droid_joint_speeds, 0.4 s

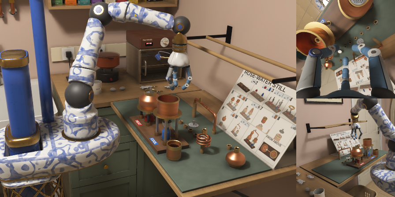R joints -55 29 -83 98 28 79 -52, 465 -49 234, 0 -1 -100, 94 33 -1, 38, tips 0 -27 147, 23 14 147, -23 13 147. Torso joints 540. Base. Camera -116 -1215 708, 33 86 -38, 94 -35 3

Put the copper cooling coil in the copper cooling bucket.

[0.98, 0.26, 0.47, -0.34, 0.20, 0.01, -0.53, 0.73, 0.000, 0.000, 0.000, 0.000, 0.000, 0.000, 0.000, 0.000, 0.000, 0.000, 0.000, 0.000, 0.000]
